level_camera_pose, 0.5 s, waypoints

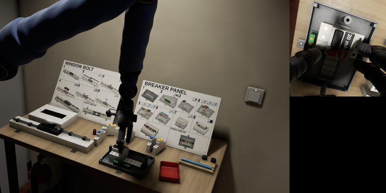R -29 736 1149, -2 100 3, 16 -3 99, 58, tips 0 -40 177, 15 42 178, -15 38 178. Base. Camera 829, 4 40 92, 100 -9 0
R493684537498600503516497599058t500500500i500500500m500500500 B500500500

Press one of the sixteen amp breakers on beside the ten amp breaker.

R517678548500600503549497587055t500501500i500496500
